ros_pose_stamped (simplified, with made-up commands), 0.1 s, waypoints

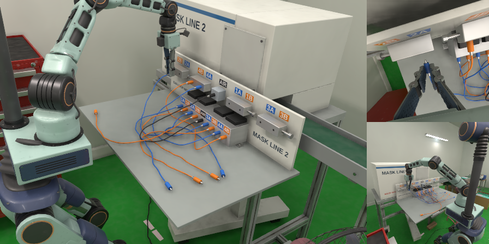R 597 274 158, 9 0 -100, 2 -100 0, 12. Base. Camera -151 -991 696, 48 73 -48, 85 -53 5
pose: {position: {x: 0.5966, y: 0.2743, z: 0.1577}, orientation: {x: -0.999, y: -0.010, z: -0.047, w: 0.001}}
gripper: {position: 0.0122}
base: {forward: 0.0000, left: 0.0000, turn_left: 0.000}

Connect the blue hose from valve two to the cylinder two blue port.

pose: {position: {x: 0.6121, y: 0.2671, z: 0.1564}, orientation: {x: -0.999, y: -0.011, z: -0.046, w: 0.001}}
gripper: {position: 0.0004}
base: {forward: -0.0001, left: -0.0002, turn_left: 0.000}
